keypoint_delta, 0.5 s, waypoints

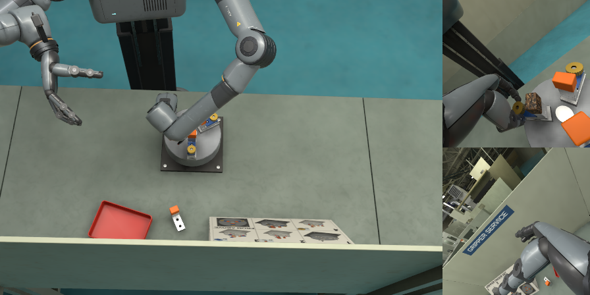R -265 1013 557, 91 22 -34, -39 28 -88, 96, tips 17 -13 122, 29 106 123, 6 107 125, -18 107 121. L -98 1493 762, 0 100 0, -1 0 -100, 14, tips 16 -25 123, 25 -67 124, 6 -43 65, -13 -41 58. Camera 1641, 4 92 40, 100 -5 0

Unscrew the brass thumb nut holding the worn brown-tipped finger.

R499500500 L500500503468500513533500484t501503500i500497500m500500506r500501506
